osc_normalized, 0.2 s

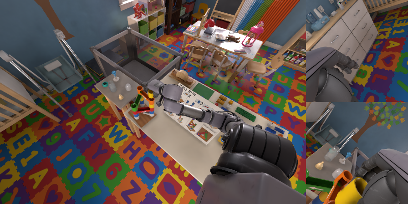R 462 -422 328, 28 -15 -95, 94 -16 30, 37, tips 15 18 125, 23 70 125, 5 71 125, -12 43 56, -28 40 51. L 301 363 162, 8 0 -100, -71 -70 -6, 96, tips 15 12 123, 26 -105 124, 5 -106 125, -16 -106 122, -40 -102 103. Base. Head -56 58. Camera 199 -57 924, 30 -44 -84, -83 -56 0

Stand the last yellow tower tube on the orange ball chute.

[0.000, -0.001, -0.015, 0.000, 0.000, 0.000, 0.54, 0.000, -0.006, 0.000, 0.000, 0.000, 0.000, 0.000, 0.000, 0.000, 0.000, 0.000, 0.000, 0.000, 0.000, 0.000, 0.000, 0.000, 0.000, 0.000, 0.000, 0.000, -1.00, 0.000, 0.000, 0.000, 0.000, 0.000, 0.000, 0.000, 0.000, 0.000, 0.000, 0.000, 0.000, 0.000, 0.000, 0.000, 0.000, 0.000, 0.000, 0.000, 0.000]
